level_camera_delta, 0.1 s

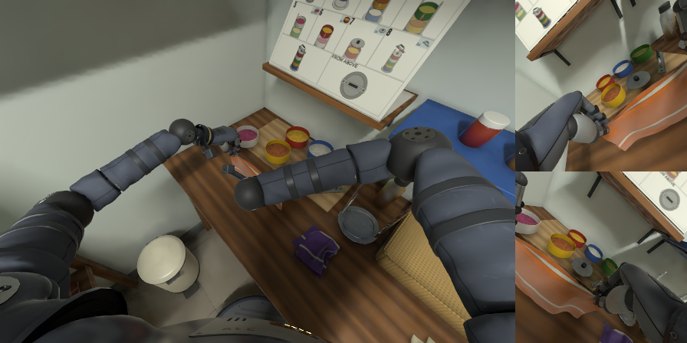R 72 537 350, 16 97 18, 64 -24 73, 0, tips 15 39 125, 22 51 126, 4 50 125, -12 47 122, -27 49 109. L -83 539 511, 18 97 14, -76 23 -61, 0, tips 15 -38 125, 22 -52 126, 4 -52 126, -13 -47 122, -28 -49 109. Base. Head 8 52. Camera 696, 0 79 62, 100 0 0

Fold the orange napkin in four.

R500501499500500500500t501518494i498489496m500496498r500500500l500500500 L499500501500500500500t502481493i499511496m500506497r500500500l500499500 B500500500 E501500
